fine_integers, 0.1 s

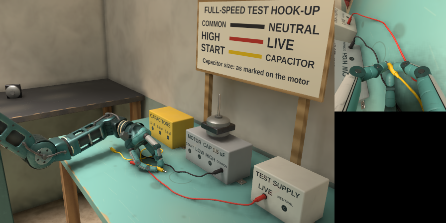R 196 539 859, 75 25 -61, -58 -19 -79, 14, tips 0 -15 153, 14 8 152, -13 8 152. Base. Camera 964 91 1341, -80 51 -32, 53 85 0
19590,53884,85872,-18803,13597,-6663,1441,0,-1527,15251,1357,783,15227,-1350,779,15223,0,0,0

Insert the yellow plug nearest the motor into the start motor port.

19587,53970,85517,-18825,13604,-6642,699,0,-1207,15252,957,583,15227,-950,579,15222,-2,0,-1
